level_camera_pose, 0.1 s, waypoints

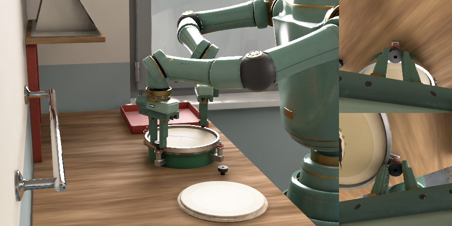R 107 501 1672, 0 100 0, -4 0 100, 25. L -28 500 1460, -1 100 0, -72 0 69, 25. Base. Camera 583, 0 28 96, 100 0 0
R527625668500600500496500600025 L493625615499600500428500569025 B500500500

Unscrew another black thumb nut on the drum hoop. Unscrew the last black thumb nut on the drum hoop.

R527625668500600500416500555015 L493625615500600500402500481016
